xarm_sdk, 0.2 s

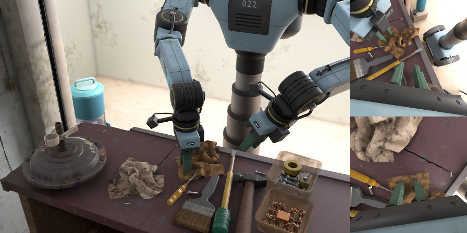R 579 -23 13, 0 0 -100, -82 -57 0, 26. L 534 134 94, -14 -46 -88, -85 52 -14, 26. Camera 1298 271 635, -78 -35 -52, -41 91 -1
right.set_servo_cartesian([579.2, -22.8, 13.3, -179.8, 0.0, -55.5])
right.set_gripper_position(204)
left.set_servo_cartesian([534.2, 134.0, 94.1, -170.9, -27.3, -125.6])
left.set_gripper_position(204)

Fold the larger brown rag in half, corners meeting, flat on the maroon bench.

right.set_servo_cartesian([579.3, -23.0, 11.4, -179.8, 0.0, -55.5])
left.set_servo_cartesian([534.4, 134.0, 93.8, -170.9, -27.4, -125.6])
